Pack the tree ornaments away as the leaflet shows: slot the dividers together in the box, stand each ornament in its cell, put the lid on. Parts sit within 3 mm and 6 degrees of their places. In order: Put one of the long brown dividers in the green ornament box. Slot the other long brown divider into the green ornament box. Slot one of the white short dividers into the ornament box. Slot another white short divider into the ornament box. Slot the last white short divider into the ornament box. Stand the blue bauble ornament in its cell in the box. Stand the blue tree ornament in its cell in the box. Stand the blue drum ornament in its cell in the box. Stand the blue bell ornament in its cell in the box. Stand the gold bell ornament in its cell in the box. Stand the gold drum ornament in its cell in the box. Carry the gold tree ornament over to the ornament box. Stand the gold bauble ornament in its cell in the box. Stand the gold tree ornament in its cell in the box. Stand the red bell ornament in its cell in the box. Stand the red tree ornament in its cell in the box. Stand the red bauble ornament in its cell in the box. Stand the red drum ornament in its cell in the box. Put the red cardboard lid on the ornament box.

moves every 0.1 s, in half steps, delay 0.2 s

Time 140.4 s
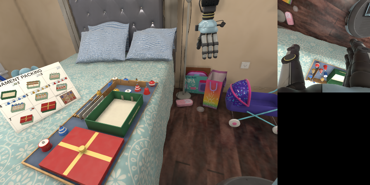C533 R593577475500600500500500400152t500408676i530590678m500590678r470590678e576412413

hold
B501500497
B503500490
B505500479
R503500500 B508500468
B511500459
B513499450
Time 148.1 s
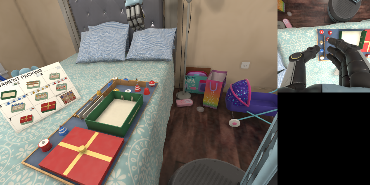C533 R495533496513598485458492410022t500476676i530522678m500522678r470522678e489391419

R402476508498494500500
R417482506498494500500
R437488504
R468492502500498500500
hold
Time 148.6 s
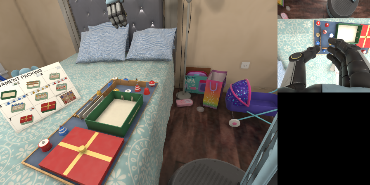C533 R469527498516597484463491408022t500476676i530522678m500522678r470522678e480399413

hold
hold
R500500500
R500504500
R500510500e503508504
R500516500e504516502
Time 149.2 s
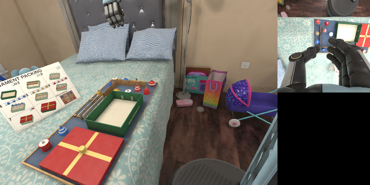C533 R467526498516597484464491407022t500476676i530522678m500522678r470522678e479400413

R502522500e502524500
R500528498e500530500
R500536498e500536500
R500542500e500544502
R500548500e500548502
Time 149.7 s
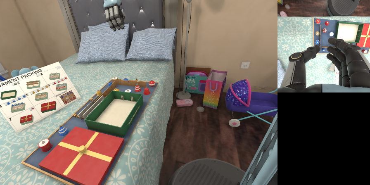C533 R467532498516597484464491407022t500476676i530522678m500522678r470522678e480405413

R500554500e498552502
R500556500e498552504
R500548500e500546502
R500540500e500542500
R500542500e500544500
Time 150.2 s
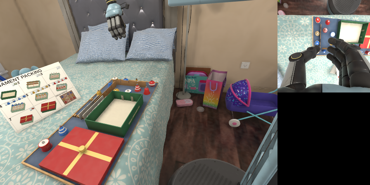C533 R467546498516597484464491407022t500476676i530522678m500522678r470522678e479418414

R500544500e500544500
R500544500e500544500
R500542500e500544500
R500544500e500544500
R500542500e500542500
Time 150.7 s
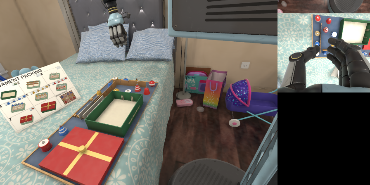C533 R467558498516597484464491407022t500476676i530522678m500522678r470522678e479430414

R502542500e500542500
R502540500e500542500
R500544500e500544500
R500542500e500544500
R500544500e500544500
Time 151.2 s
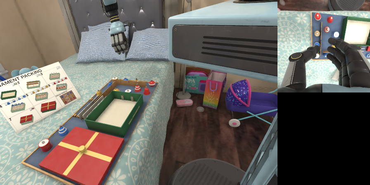C533 R467569498516597484464491407022t500476676i530522678m500522678r470522678e479442414

R500542500e500542500
R500544500e500544502
R500542500e500542500
R500542498e500542500
R500542498e500544500
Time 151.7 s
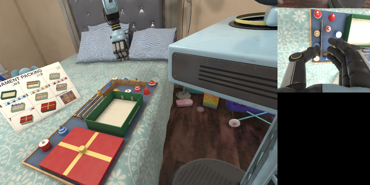C533 R467581498516597484464491407022t500476676i530522678m500522678r470522678e479454414

R500544500e500546500
R500544500e500544500
R500542500e500544500
R500544500e500544502
R500542500e500542502
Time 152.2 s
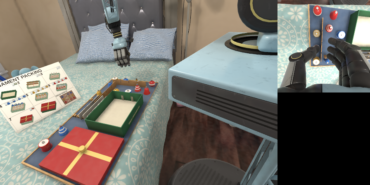C533 R467593498516597484464491407022t500476676i530522678m500522678r470522678e479465414

R502540500e500540500
R500538500e500542500
R500542500e500544500
R500546500e500546502
R500544500e500544502
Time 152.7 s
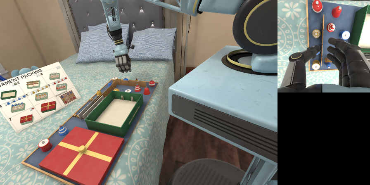C533 R467604498516597484464491407022t500476676i530522678m500522678r470522678e479477414

R500540500e500540500
R500536500e500538500
R500532500e500536498
R500526500e502532498
R500520498e502522500
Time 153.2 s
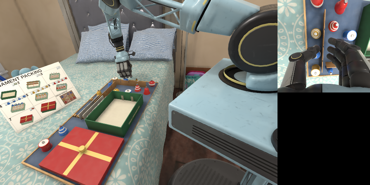C533 R467616498516597484464491407022t500476676i530522678m500522678r470522678e479488414

R502512498e498514500
R502506500e500506502
R500504500e500504502
hold
hold
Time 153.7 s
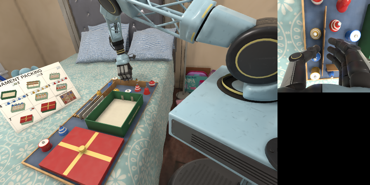C533 R467620498516597484464491407022t500476676i530522678m500522678r470522678e480493413

hold
R494516499
R490532497
R490536497498502500500
R496530500
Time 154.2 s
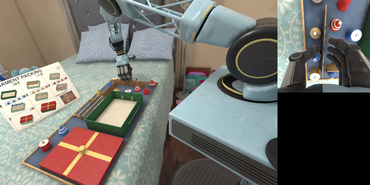C533 R466623498516597484464491407022t500476676i530522678m500522678r470522678e479494413

R500524500
R500520500
R500512500
hold
hold
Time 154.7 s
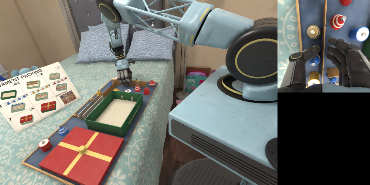C533 R465630497516597483463490408022t500476676i530522678m500522678r470522678e478500415

hold
Rt500504500i500497500m500497500r500497500
Rt500505500i500496500m500496500r500496500
Rt500505500i500496500m500496500r500496500
Rt500505500i500496500m500496500r500496500
Rt500505500i500496500m500496500r500496500
Rt500505500i500496500m500496500r500496500
